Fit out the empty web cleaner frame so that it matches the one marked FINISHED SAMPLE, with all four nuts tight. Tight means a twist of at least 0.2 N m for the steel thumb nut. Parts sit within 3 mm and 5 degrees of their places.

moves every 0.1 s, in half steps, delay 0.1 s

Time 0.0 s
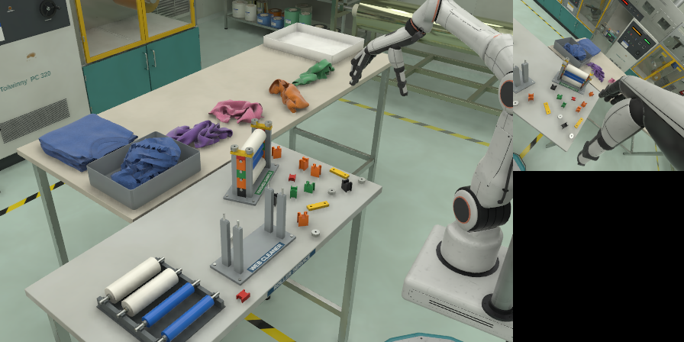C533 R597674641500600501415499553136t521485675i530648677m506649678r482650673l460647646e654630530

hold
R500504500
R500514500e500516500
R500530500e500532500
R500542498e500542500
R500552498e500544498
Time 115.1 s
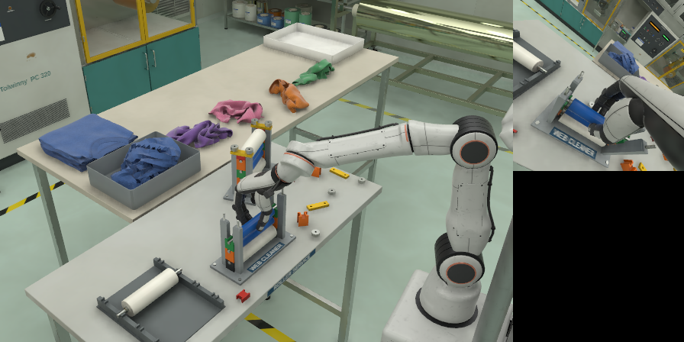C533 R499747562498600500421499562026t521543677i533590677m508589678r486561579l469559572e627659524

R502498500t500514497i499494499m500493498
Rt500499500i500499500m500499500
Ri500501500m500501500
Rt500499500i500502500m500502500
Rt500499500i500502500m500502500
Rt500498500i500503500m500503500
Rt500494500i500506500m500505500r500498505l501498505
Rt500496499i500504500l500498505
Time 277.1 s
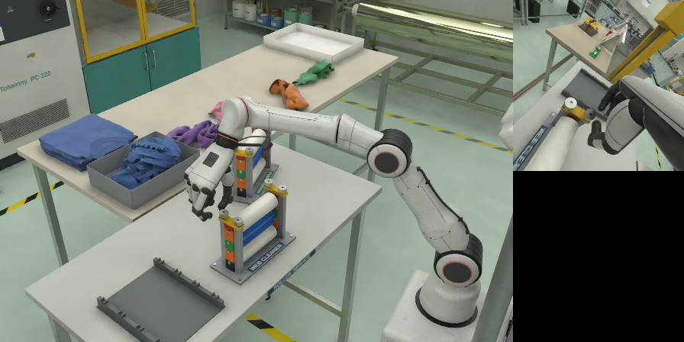C533 R471731548499600499436499424014t524542655i524592657m509562605r486557594l470555585e585677541

R548494467
R539496454t505502500
R542498488t505505499
R548498539t503506498
R513498547t500501499
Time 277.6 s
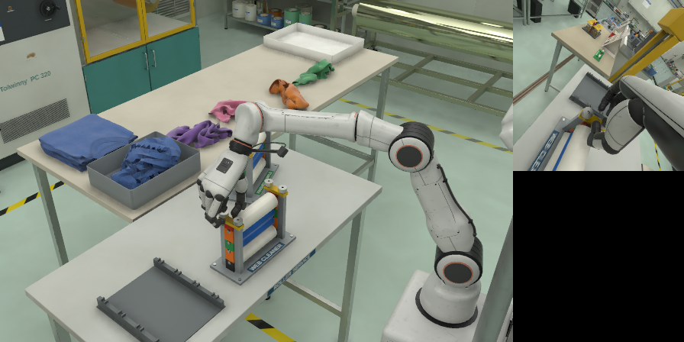C533 R482731544498600500435499424014t525542655i524591657m509562605r486557594l470555585e596669536

R470498527
R458498535
R469498550t499499500
R464498511
R459498458
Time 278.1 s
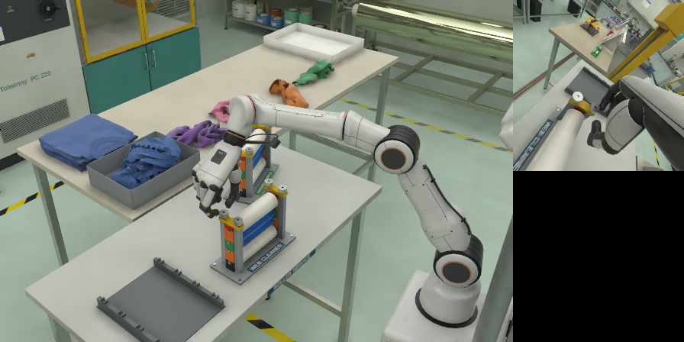C533 R476730554499600500435499424014t525542654i524592657m509562605r486557594l470555585e589674541

R492498450
R536498472
R546496466
R537496454t504502500
R542496490t504505500
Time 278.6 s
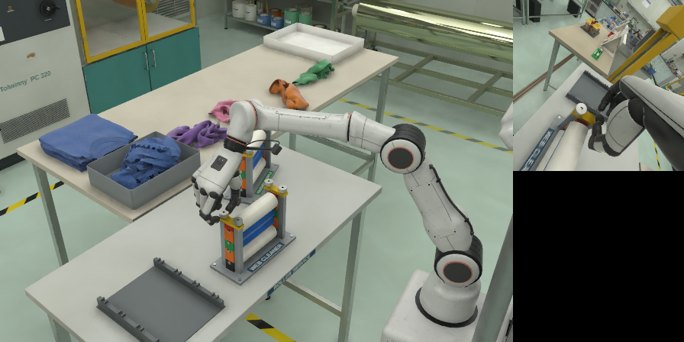C533 R478731544498600500435499424019t522537655i524591657m509562605r486557594l470555585e592672538

R548498539t502506499
R513498547t500502500
R470498527t499500500
R458498537
R469500550
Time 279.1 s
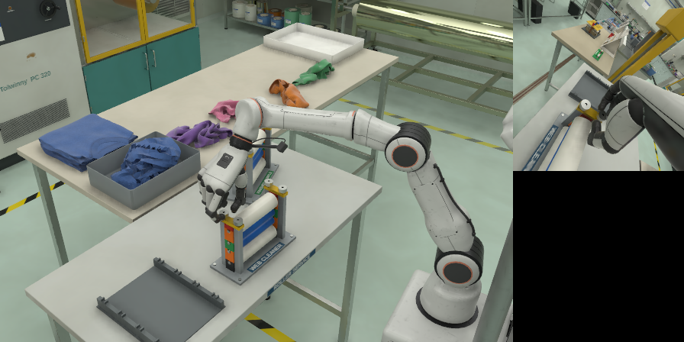C533 R479730549498600500436498423014t525543655i524593657m509562605r486557594l470555585e595671538

R464500511
R459498460i500497499
R492498450i500499500
R536498472
R546494466
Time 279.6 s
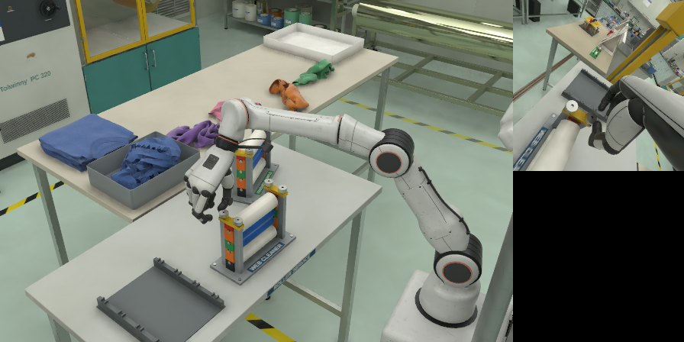C533 R473731548499600500436500424014t521541655i524591657m509562605r486557594l470555585e586676540

R537496454t505502500
R542498488t505504499
R548498539t503506498
R513496547t500501499
R470498527
